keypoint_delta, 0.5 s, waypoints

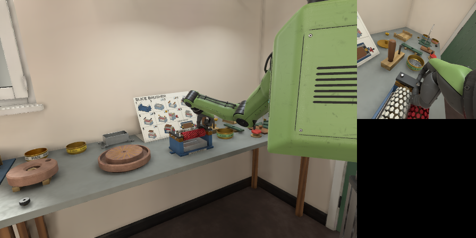R 127 341 1093, -9 98 19, 88 -1 48, 11, tips 18 29 107, 18 63 108, 6 45 63, -10 43 56. Base. Camera 438, -1 25 97, 100 5 0

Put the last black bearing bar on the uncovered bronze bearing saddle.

R502497502494501495509501503t499494499i499507499m500499503r500499503 B500500500
